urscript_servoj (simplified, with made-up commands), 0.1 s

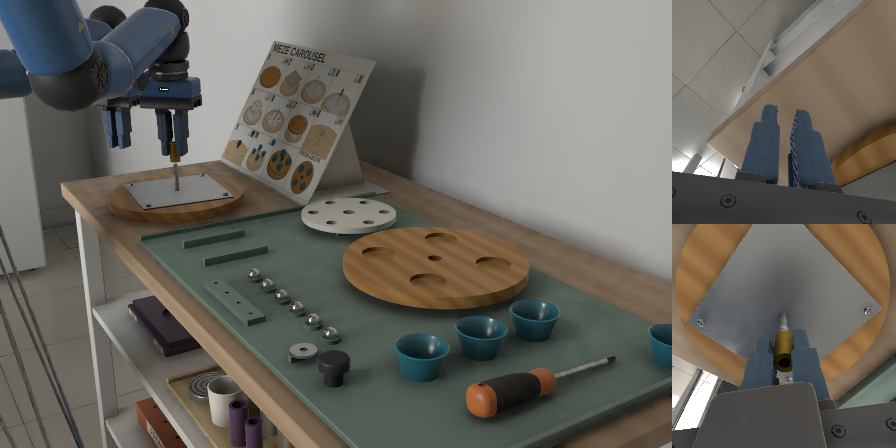R joints -46 21 84 0 -105 0, 414 133 101, 0 0 -100, 72 -69 0, 17. L joints 25 -3 110 0 -107 -167, 380 355 72, 0 0 -100, 62 -79 0, 14. Torso joints 818. Base. Camera -38 -1135 429, 50 80 -34, 85 -53 0
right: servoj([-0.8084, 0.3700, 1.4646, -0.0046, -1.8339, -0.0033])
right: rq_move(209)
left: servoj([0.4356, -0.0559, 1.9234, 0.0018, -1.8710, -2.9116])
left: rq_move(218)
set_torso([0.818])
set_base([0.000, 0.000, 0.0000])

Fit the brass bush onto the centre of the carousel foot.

right: servoj([-0.8090, 0.3709, 1.4396, -0.0050, -1.8119, -0.0026])
right: rq_move(254)
left: servoj([0.4363, -0.0550, 1.9218, 0.0019, -1.8705, -2.9123])
